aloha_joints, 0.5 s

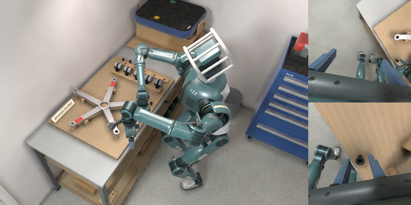R joints 96 28 -116 113 -94 67 49, 378 -88 53, 0 0 -100, 57 -82 0, 43. L joints 132 37 -118 75 -59 98 -148, 507 261 368, 0 0 -100, 0 -100 0, 110. Torso joints 322. Base. Camera 594 982 1476, -17 -63 -76, -98 21 5
[2.308, 0.648, -2.065, 1.310, -1.023, 1.714, -2.585, 1.00, 1.683, 0.493, -2.019, 1.971, -1.633, 1.171, 0.861, 0.39, 0.322, 0.000, 0.000, 0.000]

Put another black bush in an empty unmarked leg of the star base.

[2.308, 0.648, -2.065, 1.310, -1.023, 1.714, -2.585, 1.00, 1.683, 0.493, -2.019, 1.971, -1.632, 1.171, 0.861, 0.00, 0.322, 0.000, 0.000, 0.000]
